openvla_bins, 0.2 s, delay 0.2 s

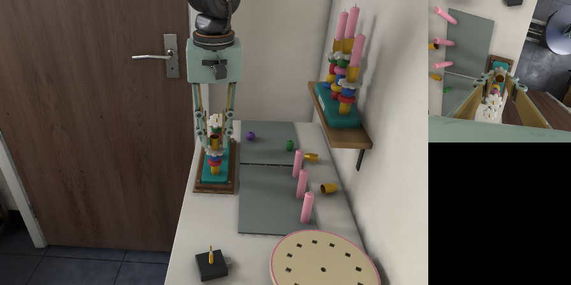R 2 -15 860, 1 84 55, -100 2 -2, 36. Base. Camera 599, -1 -84 -54

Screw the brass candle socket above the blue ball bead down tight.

128 128 128 128 76 95 53 128 128 128
